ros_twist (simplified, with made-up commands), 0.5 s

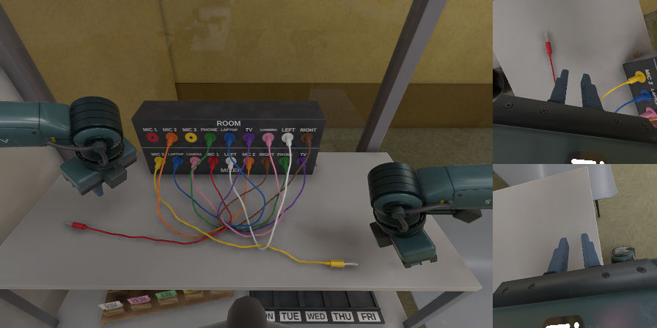R 347 -309 850, 1 -49 -87, -100 -3 0, 23. L 459 297 918, 26 40 -88, 84 -55 0, 23. Base. Head 0 41. Camera 113 0 1281, 75 0 -66, 0 -100 0

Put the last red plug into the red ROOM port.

right_twist: {linear: {x: 0.000, y: 0.000, z: 0.000}, angular: {x: 0.00, y: 0.00, z: 0.00}}
right_gripper: {position: 0.023}
left_twist: {linear: {x: -0.034, y: 0.124, z: -0.114}, angular: {x: -0.01, y: 0.00, z: 0.49}}
left_gripper: {position: 0.023}
cmd_vel: {linear: {x: 0.000, y: 0.000}, angular: {z: 0.000}}
head: {pan: 0.00, tilt: 0.00}
